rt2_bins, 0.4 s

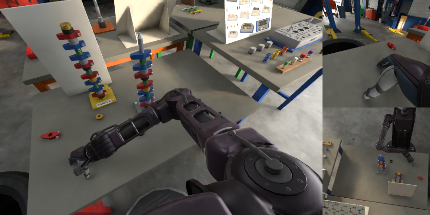R 370 168 736, -25 43 -87, 86 50 0, 51, tips 13 -4 105, 13 83 105, 6 36 62, -8 34 55, -18 33 50. Base. Head -28 52. Camera 117 -36 1265, 54 -29 -79, -47 -88 0

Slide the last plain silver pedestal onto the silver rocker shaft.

0 141 122 144 128 128 128 91 128 128 128 128 128 128 128 128 128 128 128 128 128 128 128 128 128 128 128 128
